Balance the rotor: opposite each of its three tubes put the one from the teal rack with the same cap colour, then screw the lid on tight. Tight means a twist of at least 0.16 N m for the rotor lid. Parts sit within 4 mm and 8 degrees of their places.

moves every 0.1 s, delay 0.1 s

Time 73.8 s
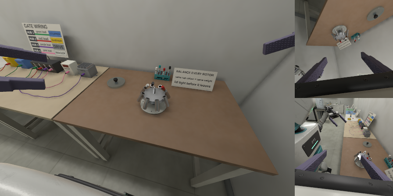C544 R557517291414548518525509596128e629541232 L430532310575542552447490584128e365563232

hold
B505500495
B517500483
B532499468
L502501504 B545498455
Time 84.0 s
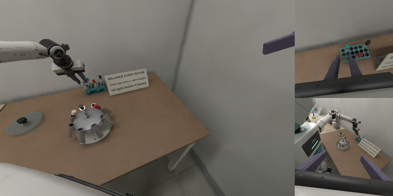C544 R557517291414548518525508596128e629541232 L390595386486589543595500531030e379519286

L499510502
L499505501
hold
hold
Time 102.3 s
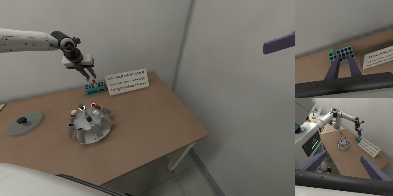C544 R557517291414548518525508596128e629541232 L405588390491589545598500521030e386512291

L499510502500499500500
L499518504
L499520504e502509507
L499517504
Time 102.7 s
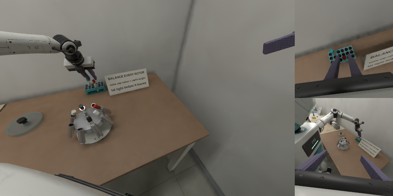C544 R557517291414548518525508596128e629541232 L405592391490589545598500522030e387513292

L499514503
L500510502
L500505501
hold
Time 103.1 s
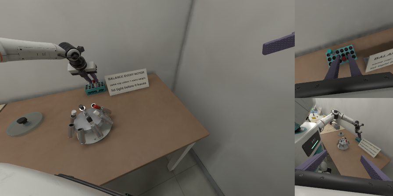C544 R557517291414548518525508596128e629541232 L404599393490589545598500522030e388516294

hold
L500500500500500500470
hold
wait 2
L500501500
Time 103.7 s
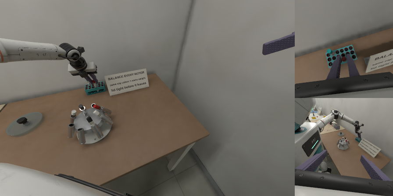C544 R557517291414548518525508596128e629541232 L404599393490589545598500522016e388517295

hold
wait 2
L500490500500500500504
L500479500
L500470500
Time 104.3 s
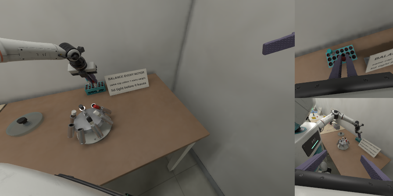C544 R557517291414548518525508596128e629541232 L404598393490589545598500522015e388516294

L500465499499499500500
L503460495498497501500
L506457489497495503500
L510459477495493504500
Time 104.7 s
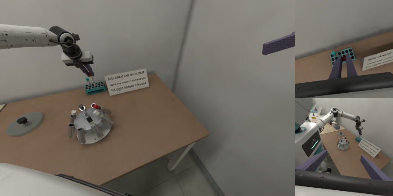C544 R557517291414548518525508596128e629541232 L405582392489589544597500524015e388510292

L514464465493490505500
L516471458492489505500
L517476454492489505500
L516481450492488506500
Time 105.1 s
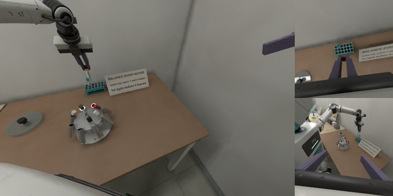C544 R557517291414548518525508596128e629541232 L411566378478591534593509536015e392499288

L515485448492488506500
L515489447492488505500
L515493446491488505500
L513498445491488505500e508489494
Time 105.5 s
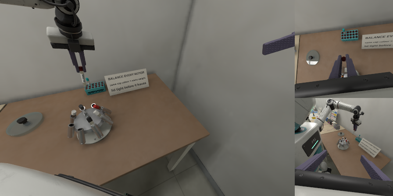C544 R557517291414548518525509596128e629541232 L418559355465592519584521550015e396490283

L511504444491488505500e505492494
L508511445492488505500e504494496
L504518448492488505500
L499525458492489505500e502504506
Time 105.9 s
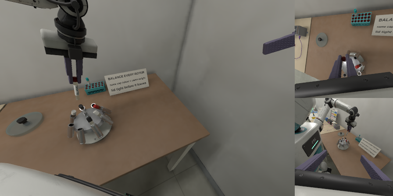C544 R557517291414548518525509596128e629541232 L422560331456590502572534561015e398485280

L495529470492490505500e498514514
L494528482494492503500e496515514
L494521490497495501500e496510508
L496511495
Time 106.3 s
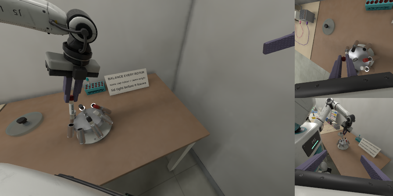C544 R557517291414548518525509596128e629541232 L421571317450586486559546566015e398489284

L499504498499499500500
hold
L500500501
hold
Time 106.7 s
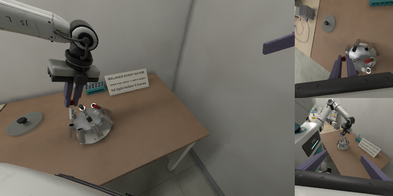C544 R557517291414548518525508596128e629541232 L420574316450585483558547567015e397491285

L498503499501501500500
L497506498
L497506498
L498505498
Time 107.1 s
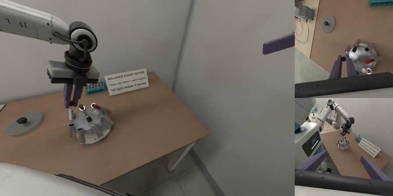C544 R557517291414548518525508596128e629541232 L419575316450585484558546567015e396491285

L497503500
L497502501501501501500
L500503497504503505500
L504506493507506509500e511497506
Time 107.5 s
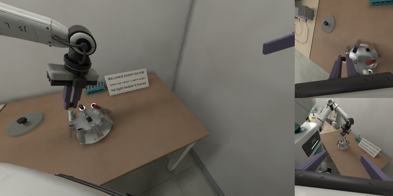C544 R557517291414548518525508596128e629541232 L418577315450585485558546567015e395492284

L504510490508507510500e509503510
L501514489507506508500e505508512
L498518490505504505500e500512512
L496519490503501502500e498512510
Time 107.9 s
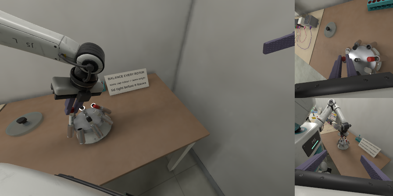C544 R557517291414548518525509596128e629541232 L419581311438578499558547566015e399492288

L495517492501500501500
L495513495
L498507498
hold
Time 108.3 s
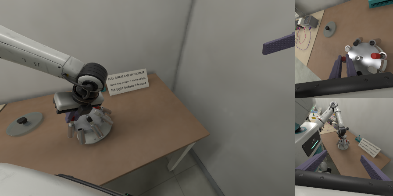C544 R557517291414548518525508596128e629541232 L417589308436576502558547567015e399496292

L500500500
hold
L500500500500500500512
hold
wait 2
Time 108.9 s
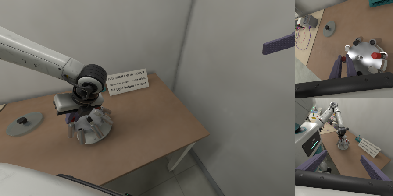C544 R557517291414548518525508596128e629541232 L417589308436577502558547567015e399497292

hold
hold
L501498501
L504488504
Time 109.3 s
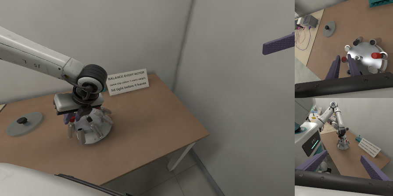C544 R557517291414548518525508596128e629541232 L417589308436577502558547567027e399497292

L506477508500499499500
L494472511502495497500
L477471513504489495527
L464478511505486493500e465503465
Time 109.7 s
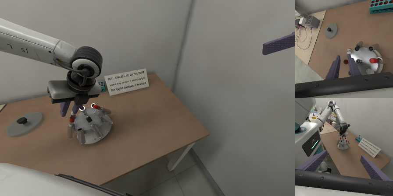C544 R557517291414548518525508596128e629541232 L415579312438579500555543571027e396494288

L458486508505485493500e471498461
L456490507505484493500e476498462
L455493507506484494500e476506466
L454497506506484494500e479509469
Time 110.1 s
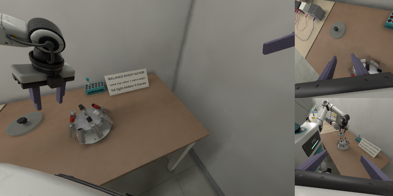C544 R557517291414548518525508596128e629541232 L397572316449586493541531586054e382495271

L454499505505484493500e481512472
L454500505506484494500e481516476
L453503505506484494500e484517480
L454505504505484494500
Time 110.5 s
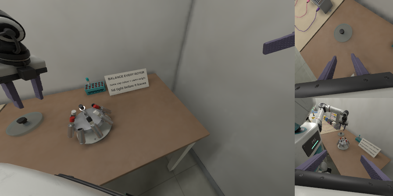C544 R557517291414548518525508596128e629541232 L377572318462592490522520596054e372501258

L454507504505484494500
L454510505506484494500
L455513504506484494500
L457517503506484493500
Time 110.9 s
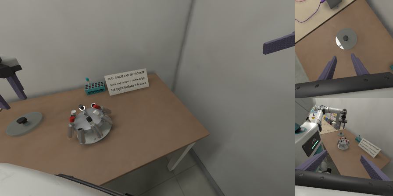C544 R557517291414548518525508596128e629541232 L357576320476597490499510599054e367508252

L459521504506484493500
L462526504505484494500
L467531503505484494500
L475535502506484494500
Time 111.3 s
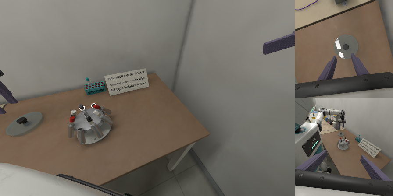C544 R557517291414548518525508596128e629541232 L340586321490599493476504597054e365515252

L483536501506485494500
L490532501504489496500
L496527501502493498500
L499515500501496499500
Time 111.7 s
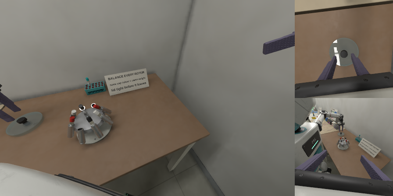C544 R557517291414548518525508596128e629541232 L334601322499600499458500591054e363522254

L499504499501499500500
hold
hold
L500508501
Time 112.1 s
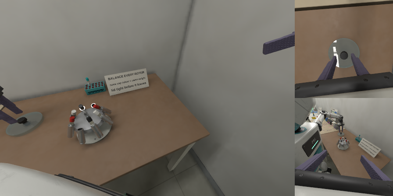C544 R557517291414548518525508596128e629541232 L334604321500600500456500590054e363522254

L500516501
L500517500
L500514500
L500511500
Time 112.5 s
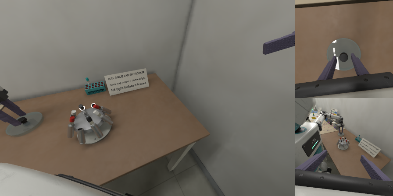C544 R557517291414548518525508596128e629541232 L334610322500600500456500590054e363524254

L500509500
L500505500
hold
hold
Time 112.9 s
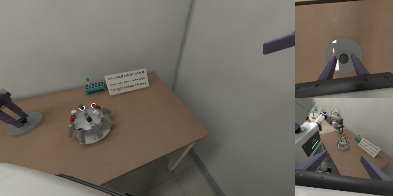C544 R557517291414548518525508596128e629541232 L334613322500600500456500590054e363525255

L500500500500500500460
L500501500500500500460
L500501500500500500460
hold
L500500500500500500460
L500500500500500500467
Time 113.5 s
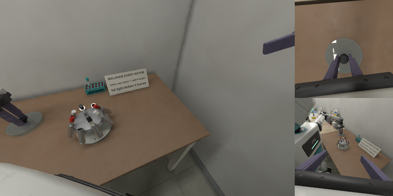C544 R557517291414548518525508596128e629541232 L334613322500600500456500590033e363525255

hold
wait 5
L504487500500497500500
L509475500500492500500
L518469499500487500500
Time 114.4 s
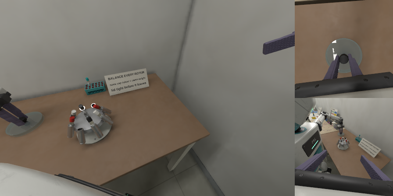C544 R557517291414548518525508596128e629541232 L335611322500600500454500589033e363524254

L528470498500484500500
L532472498500483500500
L534474498500482499500
L536475498500481499500
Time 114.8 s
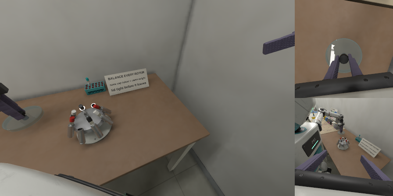C544 R557517291414548518525508596128e629541232 L345598321499600500435499576033e365515250

L537477498500482499500
L538478497500482499500
L538479497500482499500
L538480498500482499500
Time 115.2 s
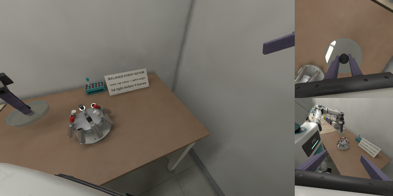C544 R557517291414548518525508596128e629541232 L362588320499600500416499554033e367507246

L539480499500482499500e505489499
L539481498500482500500
L539482497500482500500
L540483498500482499500
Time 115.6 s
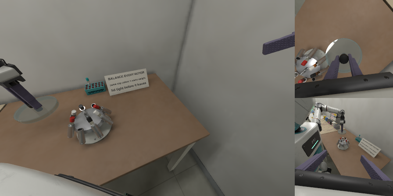C544 R557517291414548518525508596128e629541232 L379579319499600500404499529033e370501245

L540484498500481499500
L541485498500481499500
L541486498500482499500
L541488498500482499500
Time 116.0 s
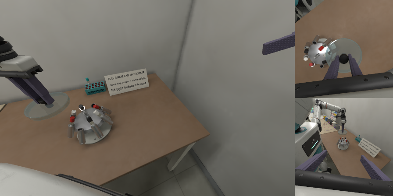C544 R557517291414548518525508596128e629541232 L397572318499600500400499501033e375493248

L542490498501482499500e515485509
L542493498501482499500e511491511
L541497498500482499500e507497515
L535503498500482499500e506499516
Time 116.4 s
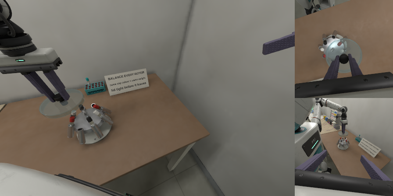C544 R557517291414548518525508596128e629541232 L416567317499600500404499473033e382486252

L527510499500482499500e503501515
L516515499501486499500e502502511
L507517500501490499500e501502507
L502510500
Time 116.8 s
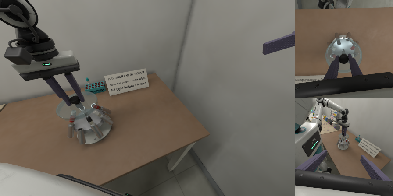C544 R557517291414548518525508596128e629541232 L428571317499600500414499450033e384485259

L500503500500499500500
hold
hold
L500503500
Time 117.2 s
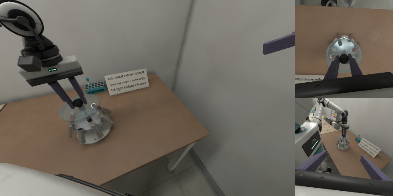C544 R557517291414548518525508596128e629541232 L429574317499600500416500446033e384486260

L500507500499500500500
L500508500
L500506500
L500505499
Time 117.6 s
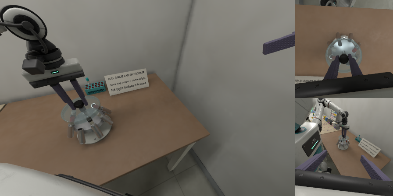C544 R557517291414548518525508596128e629541232 L429577317499600499416499446033e385486261

L500505500
L500503500
hold
hold
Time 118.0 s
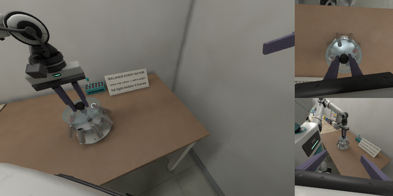C544 R557517291414548518525508596128e629541232 L429579316499600499416499446033e384487262

L500501501500523500500
L500501501500546500500
L500501501500553500500
L500501501500554500500
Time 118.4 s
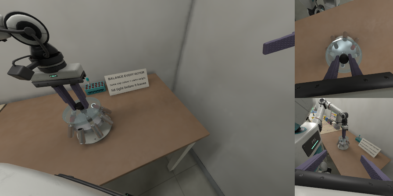C544 R557517291414548518525508596128e629541232 L429579316499600500401499488033e381490263

L500501501500554500500
L500501501500554500500
L500501501500554500500
L500501500500554500500
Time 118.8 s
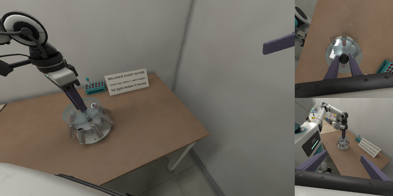C544 R557517291414548518525508596128e629541232 L428579316499600500424499565033e376499265

L500501500499554500500
L500501500499554500500
L501501500499554500500
L501501500499554500500
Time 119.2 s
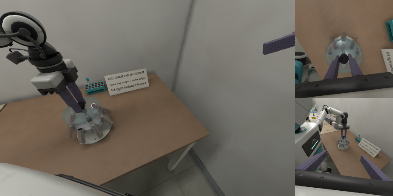C544 R557517291414548518525508596128e629541232 L428579316499600501498499600033e373506266

L500501500499554500500
L500501500499554500500
L500501500499554500500
L500501500499554500500
